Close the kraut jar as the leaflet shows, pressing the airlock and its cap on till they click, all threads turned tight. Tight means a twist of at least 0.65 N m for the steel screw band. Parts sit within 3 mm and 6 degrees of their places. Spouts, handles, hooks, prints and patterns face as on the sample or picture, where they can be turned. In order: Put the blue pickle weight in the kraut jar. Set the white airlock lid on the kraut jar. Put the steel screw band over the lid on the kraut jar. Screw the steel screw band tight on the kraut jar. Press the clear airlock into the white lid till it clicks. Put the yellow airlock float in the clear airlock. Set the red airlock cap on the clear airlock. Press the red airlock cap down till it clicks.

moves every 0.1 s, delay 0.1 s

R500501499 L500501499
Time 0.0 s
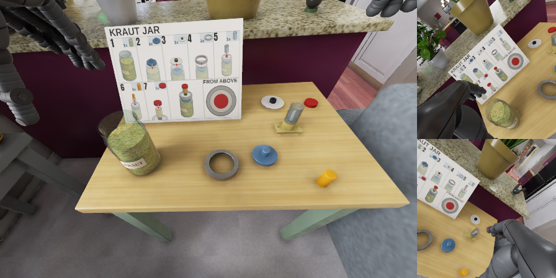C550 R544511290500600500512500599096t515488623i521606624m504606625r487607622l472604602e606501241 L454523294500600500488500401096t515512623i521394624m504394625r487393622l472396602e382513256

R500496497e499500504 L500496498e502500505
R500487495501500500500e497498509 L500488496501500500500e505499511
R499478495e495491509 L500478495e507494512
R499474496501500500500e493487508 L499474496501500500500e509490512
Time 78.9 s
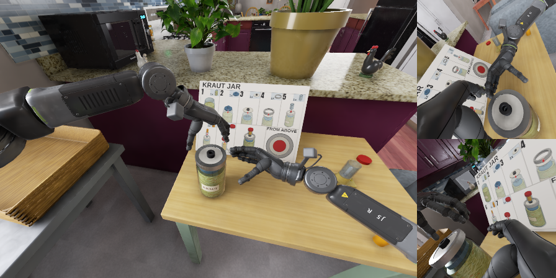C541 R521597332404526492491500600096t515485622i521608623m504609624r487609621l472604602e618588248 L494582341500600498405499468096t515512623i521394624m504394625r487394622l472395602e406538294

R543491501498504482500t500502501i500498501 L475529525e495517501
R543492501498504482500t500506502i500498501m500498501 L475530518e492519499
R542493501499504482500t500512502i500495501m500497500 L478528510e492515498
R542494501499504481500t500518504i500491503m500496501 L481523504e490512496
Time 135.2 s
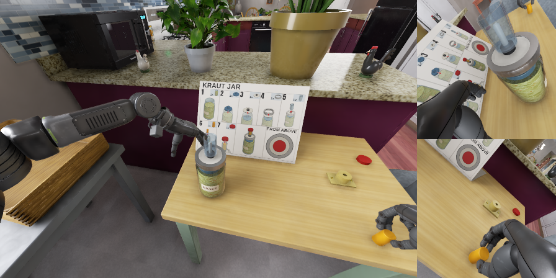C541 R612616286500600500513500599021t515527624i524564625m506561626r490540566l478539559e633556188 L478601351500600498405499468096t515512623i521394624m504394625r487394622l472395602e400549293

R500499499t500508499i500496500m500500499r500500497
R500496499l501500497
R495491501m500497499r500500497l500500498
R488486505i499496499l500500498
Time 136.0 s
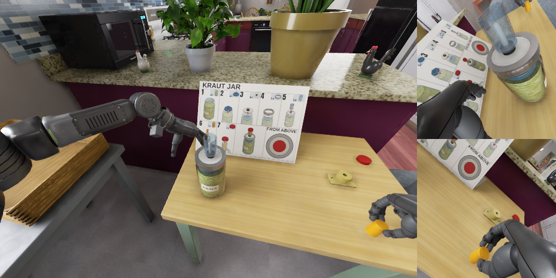C541 R601607292500600500513500599019t514529625i524564626m506563625r490541560l479540554e635555200 L478601351499600498405499468096t515512623i521394624m504394625r487394622l472395602e400549293

R456478521
R456476520
R456474518e496485552
R458472516i499496499e491482551
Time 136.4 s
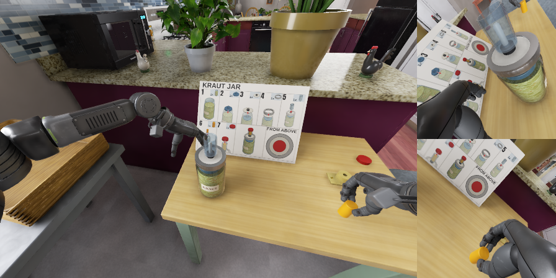C541 R583597300500600500513500599019t514529625i524564626m506563625r490541560l479540554e635551222 L478601351499600498405499468096t515512623i521394624m504394625r487394622l472395602e400549292

R459469514m500498499
R460468513
R461467513
R461466512
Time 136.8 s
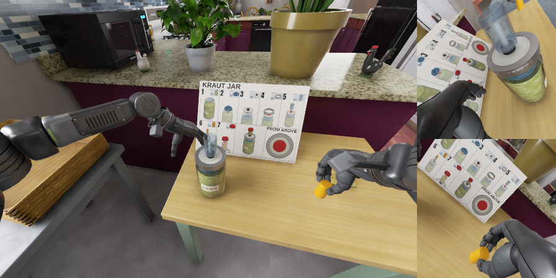C541 R566584307500600500513500599019t514529625i524564626m506563625r490541560l479540554e628543242 L478601351499600498405499468096t515512623i521394624m504394625r487394622l472395602e400548292

R460467512
R460468512e471474537
R458470513e469472534
R457471513
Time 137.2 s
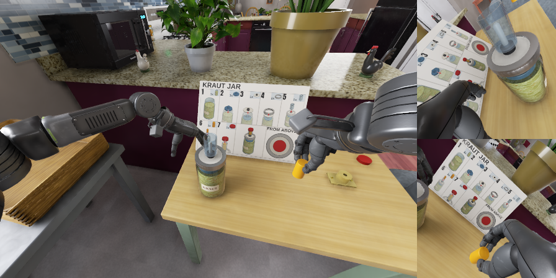C541 R549570312500600500513500599019t514529625i524564626m506563625r490541560l479540554e616532258 L478601351499600498405499468096t515512623i521394624m504394625r487394622l472395602e400548292

R456475514
R455477515
R454480516
R453483516
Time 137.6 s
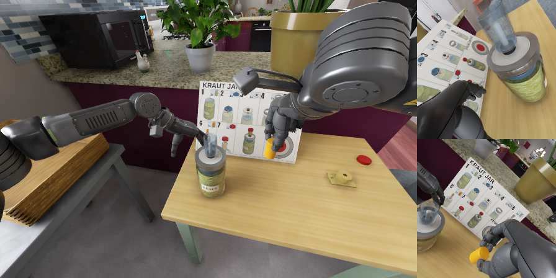C541 R530559318500600499513500599019t514529625i524564626m506563625r490541560l479540554e598524270 L478601351500600498405499468096t515512623i521394624m504394625r487394622l472395602e400549292

R453486516
R455488516
R459491514t502507498i499495498r500501499
R464494512t502508498m500497499l500500499
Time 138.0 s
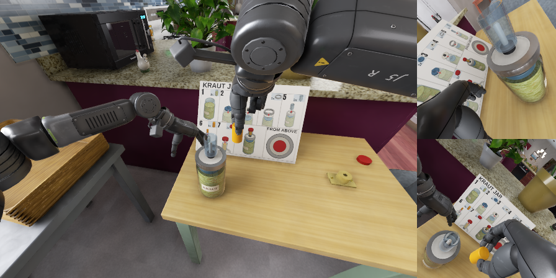C541 R510553326500600499513501599019t514529625i524564626m506563625r490541560l479540554e579519278 L478601351500600498405499468096t515512623i521394624m504394625r487394622l472395602e400548292

R472498509r500501498
R480502507t501506499i500496499m500498499
R489504504r499500500
R496503501r500500501
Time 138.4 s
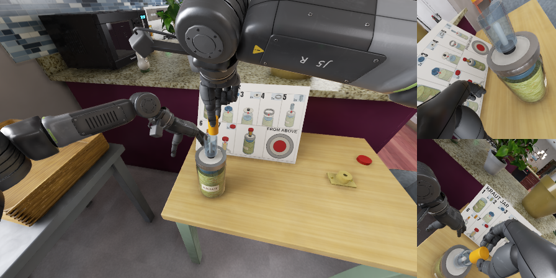C541 R499552330500600500513500599019t515529625i524564625m506563625r490542558l478540553e570518281 L478601351500600498405499468096t515512623i521394624m504394625r487394622l472395602e400548292

hold
hold
hold
hold
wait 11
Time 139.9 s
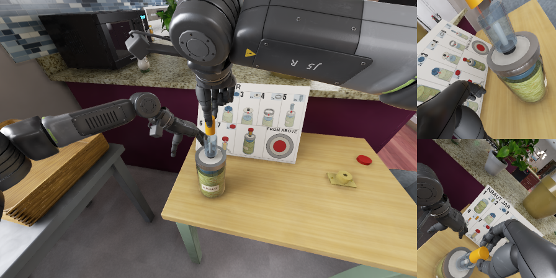C541 R498553330500600500513500599019t515529625i524563625m506563625r490542559l478540553e570519281 L478601351500600498405499468096t515512623i521394624m504394625r487394622l472395602e400549292

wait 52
R500505497
R499510495
R499517496
R500521498500500501500
R501521499
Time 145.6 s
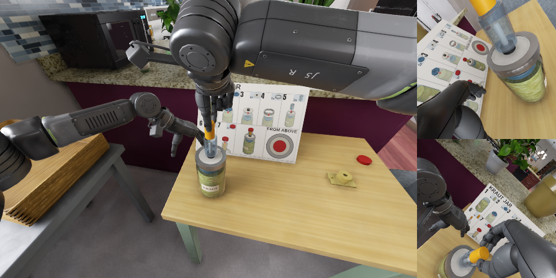C541 R498558329500600500513500599019t515529625i524563625m506563625r490542559l478540553e571521282 L478601351500600498405499468096t515512623i521394624m504394625r487394622l472395602e400549292

R500517499
R500511499
R500506499t500504499i499497499m500499500l500500501
Rt500501500i500499500l500500501
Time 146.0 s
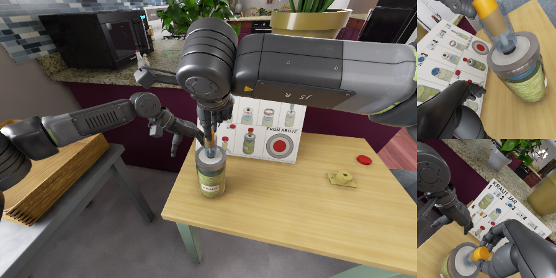C541 R498563329499600500513500599019t515529625i524563625m506563625r490542559l478540553e571523283 L478601351500600498405499468096t515512623i521394624m504394625r487394622l472395602e400549292

Rt500499500i500501500m500501500l500500499
Rt500499500i500502500m500501500l500500499
Rt500498500i500502500m500502500
Rt500498500i500503500m500503500
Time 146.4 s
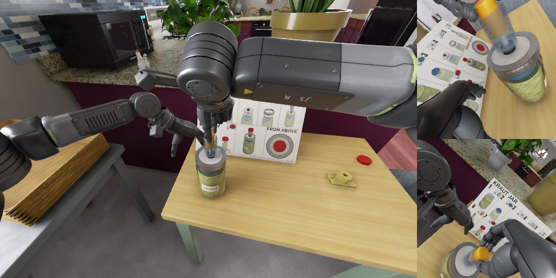C541 R498564329499600500513500599022t515528625i524565625m506564625r490542559l478540553e571524283 L478601351500600498405499468096t515512623i521394624m504394625r487394622l472395602e400548292

Rt500496500m500503500r500500501l500500501
Rt501498500m500503500r500499503l500500502
Rr500498503
Rt500501499r500499504
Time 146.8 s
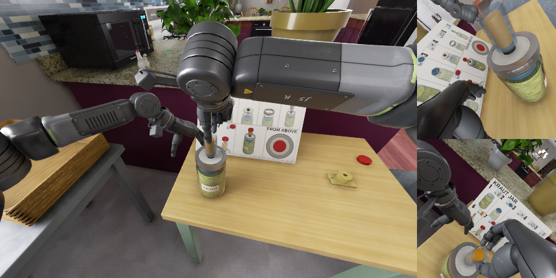C541 R498564329499600500513500599028t515524625i524568625m506567625r490541561l478540554e571524283 L478601351500600498405499468096t515512623i521394624m504394625r487394622l472395602e400549292

Ri499500500r500499503l501500502
R501494499
R503489499t500498500i500503500m500502500r500500502
R512492501t500492500i500508500m500508500l500500502
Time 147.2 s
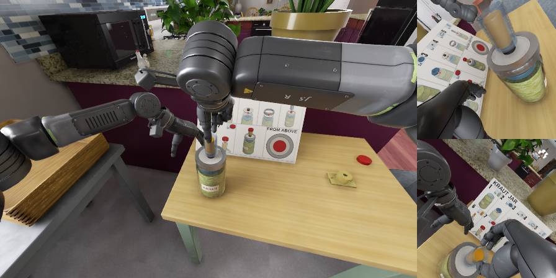C541 R498562329499600500513500599028t515526624i524568625m506568625r490540565l479540556e571523282 L478601351500600498405499468096t515512623i521394624m504394625r487394622l472395602e400548292

R524501504501501500500t500487500i500513500m500513500
R536510507500503500500t500485500i500515500m500515500
R543516508500504500500l500500501
R548520509500506500500l500499501e535511490
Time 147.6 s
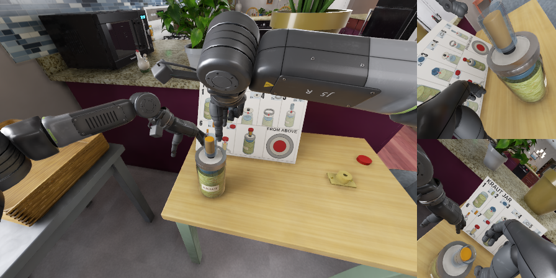C541 R509563331499600500515500599056t515512624i524582626m506582626r490540566l478540558e582525280 L478601351500600498405499468096t515512623i521394624m504394625r487394622l472395602e400549292

R549522509500507500500e534510488
R550522508500507500500e534514487
R550523508500506500500l501500501e532514486
R551521509500507499500e530514485
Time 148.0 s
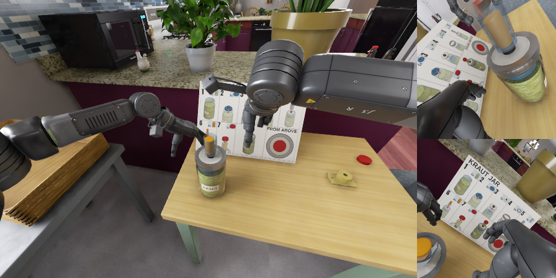C541 R530573336499600500525500597062t515509624i524585626m506585625r490540566l478539559e597531275 L478601351500600498405499468096t515512623i521394624m504394625r487394622l472395602e400549292

R550521509500507499500
R550520508500507500500
R550520508500506500500
R551519508500507500500
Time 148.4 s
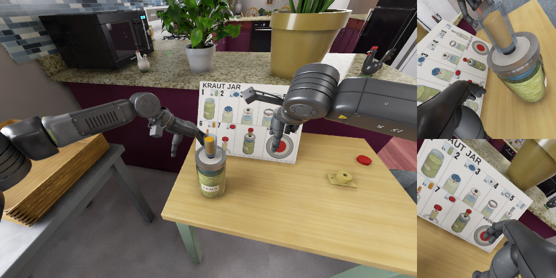C541 R551581340499600500534501594062t515508624i524585626m506585625r490540566l479539560e608538268 L478601351500600498405499468096t515512623i521394624m504394625r487394622l472395602e400549292

R551518508501507500500
R551518508501507500500
R551518508500507500500
R551518508500506499500
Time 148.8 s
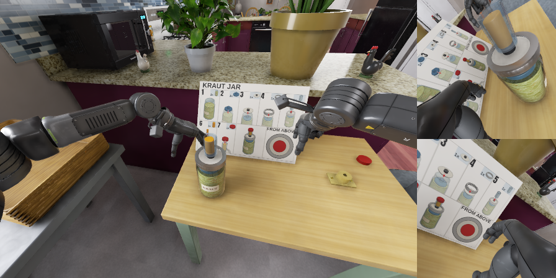C541 R573589344499600500543500590062t515508624i524585626m506585625r490540566l479539560e616543261 L478601351500600498405499468096t515512623i521394624m504394625r487394622l472395602e400549292

R551517508500506499500
R551517507500507500500e510506488
R551517507501507500500
R551517508501507500500
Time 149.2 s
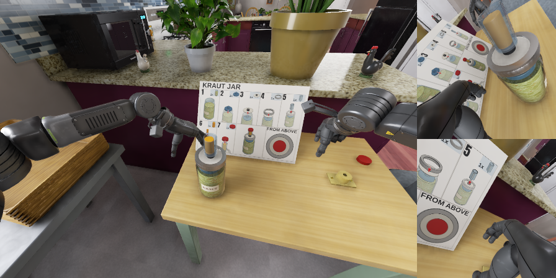C541 R595596347499600500552501585062t515508624i524585626m506585625r490540566l479539560e621546255 L478601351500600498405499468096t515512623i521394624m504394625r487394622l472395602e400548292

R551516508500507500500
R551516508500507499500
R551516508500506499500
R551516508501506500500
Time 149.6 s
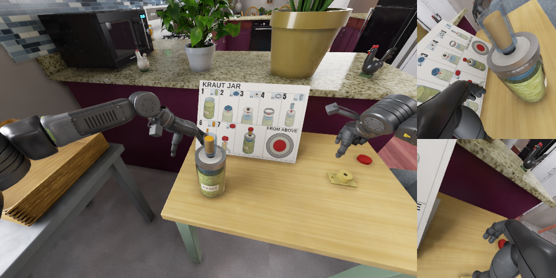C541 R617603351499600500560501580062t515508624i524585626m506585625r490540566l479539560e622550255 L478601351500600498405499468096t515512623i521394624m504394625r487394622l472395602e400548292

R550516507501507500500
R549517507500507499500
R546517507500506499500
R540515507501504499500
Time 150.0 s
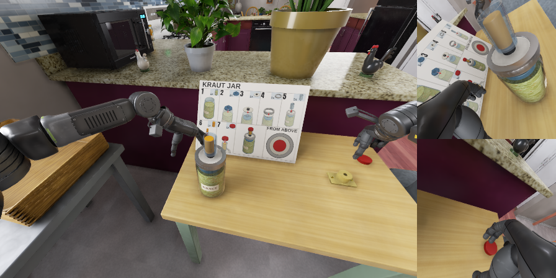C541 R639610355499600499568501574062t515508624i524585626m506585625r490540566l479539560e619555258 L478601351500600498405499468096t515512623i521394624m504394625r487394622l472395602e399548292

R533513505501503500500
R523513503
R515511502
R507507501
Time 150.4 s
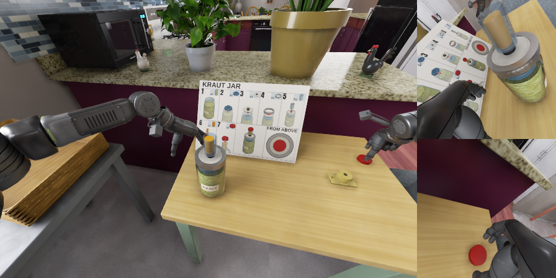C541 R651616357499600500570501571062t515508624i524585626m506585625r490540566l479539560e615559264 L478601351499600498405499468096t515512623i521394624m504394625r487394622l472395602e399548292

hold
hold
hold
hold
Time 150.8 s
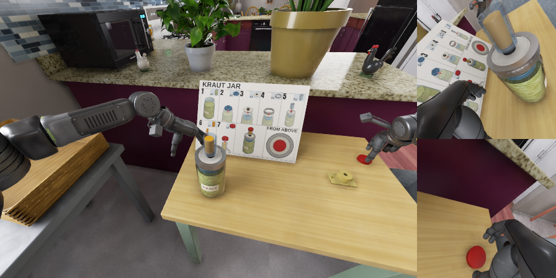C541 R653617357499600500570501571062t515508624i524585626m506585625r490540566l479539560e614559264 L478601351500600498405499468096t515512623i521394624m504394625r487394622l472395602e399548292

hold
R499499500
hold
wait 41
R500507500500501499500
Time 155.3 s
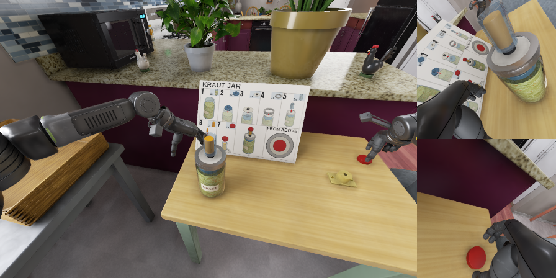C541 R652617357499600500570501571062t515508624i524585626m506585625r490540566l479539560e614559264 L478601351500600498405499468096t515512623i521394624m504394625r487394622l472395602e399548292

R501513500
R500515500
R500512500
R500509499
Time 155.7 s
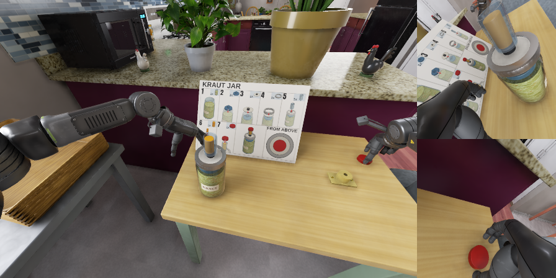C541 R653621358500600500571500571062t515508624i524585626m506585625r490540566l479539560e612562266 L478601351500600498405499468096t515512623i521394624m504394625r487394622l472395602e399548292

R500505499
hold
hold
Rt500503500i500498500m500497500
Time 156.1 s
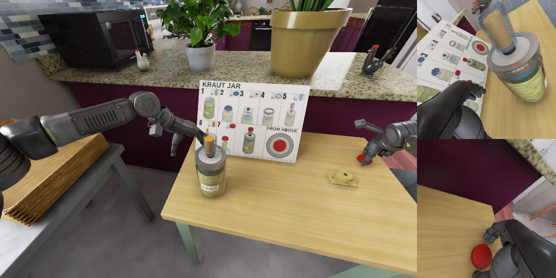C541 R653623358500600500571500571062t515508624i524585626m506585625r490540566l479539560e612562266 L478601351500600498405499468096t515512623i521394624m504394625r487394622l472395602e399548292

Rt500506500i500495500m500495500
Rm500495500
Rt500505500i500495500m500495500
Rt500504500i500495500m500495500
Rt500504500i500495500m500495500
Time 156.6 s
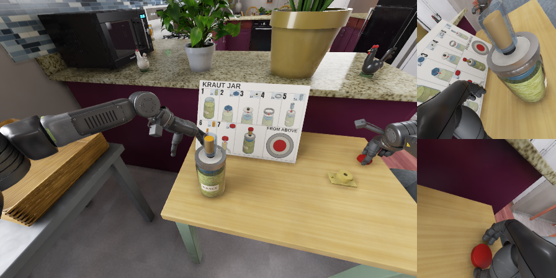C541 R653623358500600500571500571050t515514624i524580626m506579625r490540566l479539560e612562266 L478601351500600498405499468096t515512623i521394624m504394625r487394622l472395602e399548292

Rt500504500i500495500m500495500
Rt500504500i500495500m500495500
Rt500504500i500494500m500495500
Rt500499500i500497500m500499500
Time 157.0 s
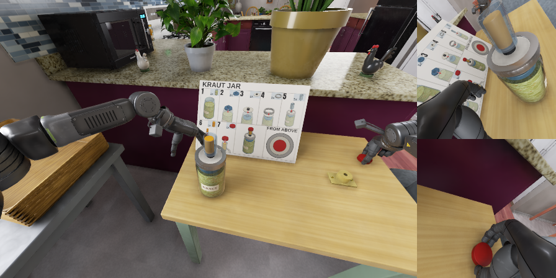C541 R653623358500600500571500571041t515517624i524574626m506573626r490540566l479539560e612562266 L478601351500600498405499468096t515512623i521394624m504394625r487394622l472395602e399548292

Rt501515497i499493498m500493497r500500499l500500499
Rt503531491i498486496m500487495r500500497l500500497
Rt505543484i498480494m499481492
R499497499t504541485r500500497
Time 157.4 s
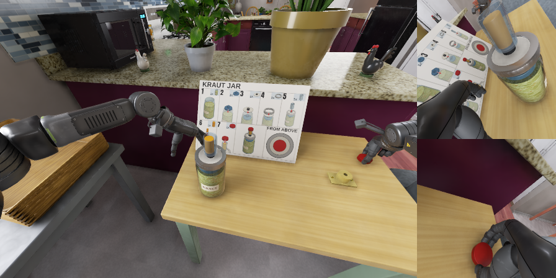C541 R653623358500600500571500571037t515520624i524572625m506571625r490540563l479539557e612562266 L478601351500600498405499468096t515512623i521394624m504394625r487394622l472395602e399548292

R498493499t504541485i497479494m499480493r500500497l501500498
R490487497l501501498
R480483495m500481493r500500497l501501498
R469479494500499500500r500500497l500500498
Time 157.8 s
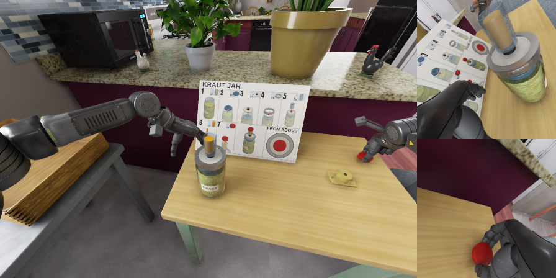C541 R649618357500600500571500571036t515520624i523572625m505571625r491540561l479540555e616559262 L478601351500600498405499468096t515512623i521394624m504394625r487394622l472395602e399548292

R460477492500497500500
R454475491500496500500t504541484r499501497l500500498e511481485
R452475490500496500500
R450476490500496500500
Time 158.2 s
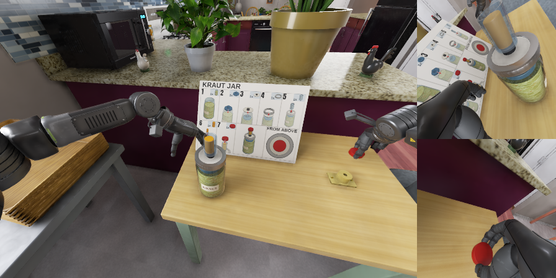C541 R631608354501600501567499574036t515520624i523572625m505571625r490541557l479540553e621552256 L478601351500600498405499468096t515512623i521394624m504394625r487394622l472395602e400548292

R449477490499496501500r500501499l500501498
R449476491499496501500
R449476491499496500500
R449476491500496500500r500502499
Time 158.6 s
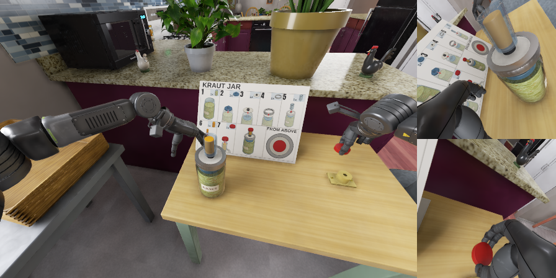C541 R609598350501600500563499578036t515520624i523572625m505571625r490542556l478541551e621547255 L478601351500600498405499468096t515512623i521394624m504394625r487394622l472395602e400549292

R449476490500496501500
R450477490499496501500e491485509
R449476491499495500500e488483512
R450475490500495500500
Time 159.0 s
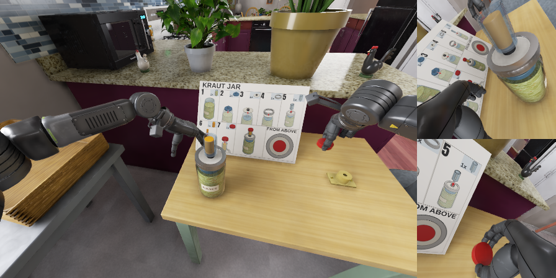C541 R588588346501600500558499581036t515520624i523572625m505571625r490543556l478541551e618541259 L478601351500600498405499468096t515512623i521394624m504394625r487394622l472395602e400549292

R450475490500496500500
R451475490500496500500
R450475490499496500500
R450477490499496501500
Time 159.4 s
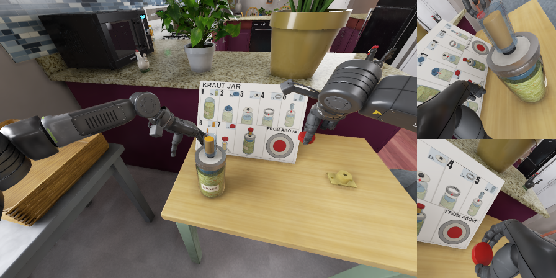C541 R567577341501600500553499585036t515520624i523572625m505571625r490543556l478541551e611535265 L478601351500600498405499468096t515512623i521394624m504394625r487394622l472395602e400548292

R449478491500496501500
R448481491500496500500
R447483491500496500500
R446485491500496500500e467484517
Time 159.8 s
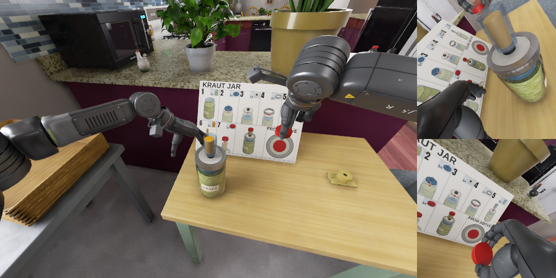C541 R545568338501600500548500588036t515520624i523572625m505571625r490543556l478541551e599529272 L478601351500600498405499468096t515512623i521394624m504394625r487394622l472395602e400548292

R447486491500496500500e465484516
R446488491500496500500e462486515
R446490491500496501500
R447492492500496501500
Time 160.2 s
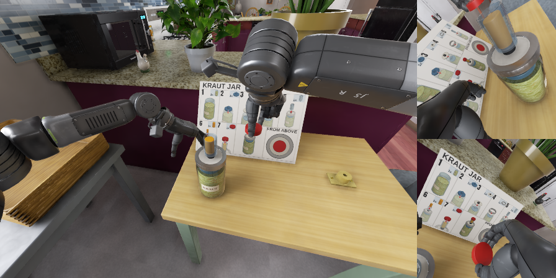C541 R522563334501600500543500590036t515520624i523572625m505571625r490543556l478541551e583524279 L478602351500600498405499468096t515512623i521394624m504394625r487394622l472395602e400549292

R449493492500496500500
R456495493500497500500
R464498494
R473502495500499501500t503541484m501482493l500501500
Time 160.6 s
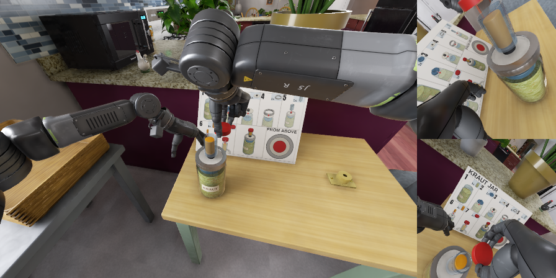C541 R503561332501600500539500592036t515520624i523572625m505571625r490543556l478541551e567521283 L478602351500600498405499468096t515512623i521394624m504394625r487394622l472395602e400549292

R481504496
R491503498
R498502499
hold
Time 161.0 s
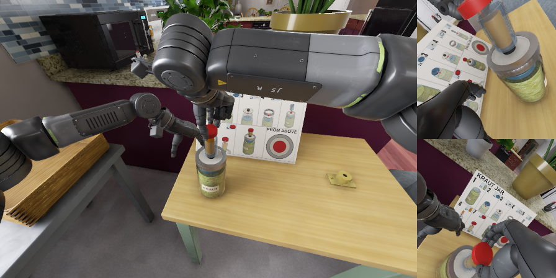C541 R497562331500600500539500592036t513521624i524572625m507571625r490543556l478542551e563521283 L478602351500600498405499468096t515512623i521394624m504394625r487394622l472395602e400549292

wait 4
R502501499
hold
hold
hold
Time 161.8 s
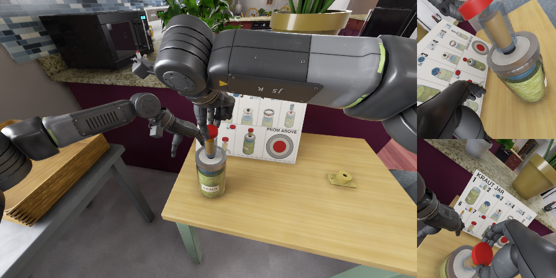C541 R498562331500600500539500592036t513521624i524572625m507571625r490543556l478542551e564521283 L478602351500600498405499468096t515512623i521394624m504394625r487394622l472395602e400549292

Rt506541484i498479494m499481493
hold
hold
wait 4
Rt507541484
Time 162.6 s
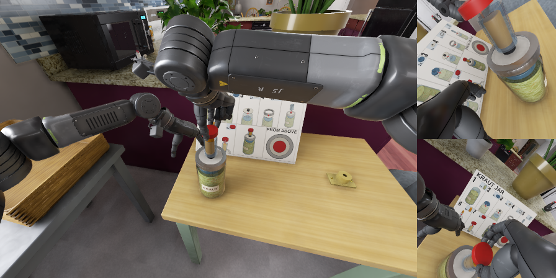C541 R498562331500600500539500592036t513521624i524572625m506571625r490543556l478542551e564521283 L478602351500600498405499468096t515512623i521394624m504394625r487394622l472395602e400549292

hold
hold
hold
hold
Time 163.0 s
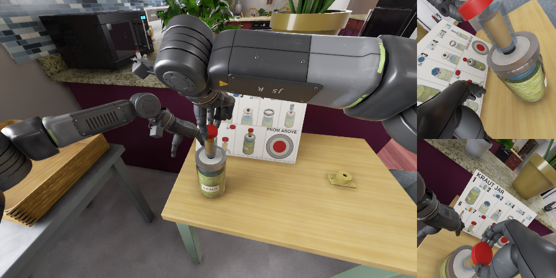C541 R498562331500600500539500592036t515521624i524572625m506571625r490543556l478542551e564521283 L478602351500600498405499468096t515512623i521394624m504394625r487394622l472395602e400549292

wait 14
R501503495499500500500
R502506492497500501500
R502506494
R501505497
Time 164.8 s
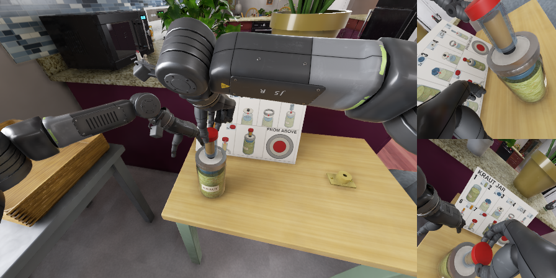C541 R498564329499600497539503592036t515521624i524572625m506571625r490543556l478542551e565522284 L478602351500600498405499468096t515512623i521394624m504394625r487394622l472395602e400549292

R501506499
R501508499
R501509499
R500507499
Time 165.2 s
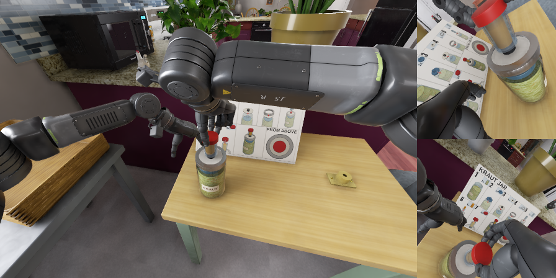C541 R498567329499600497539503592036t515521624i524572625m506571625r490543556l478542551e565523284 L478602351500600498405499468096t515512623i521394624m504394625r487394622l472395602e400549292

hold
R500504499
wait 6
R500502499
R500501499t503532490i497483496m500486496
R500500499t501511498i499494499m500495499
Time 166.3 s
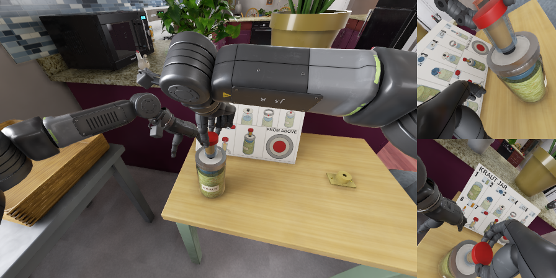C541 R498567329499600497539503592036t515521624i524572625m506571625r490543556l478542551e565524284 L478602351500600498405499468096t515512623i521394624m504394625r487394622l472395602e400549293

Rt500499500i500501500m500501500
Rt500499500
Rt500499500i500502500m500502500
Rt500499500i500502500m500502500
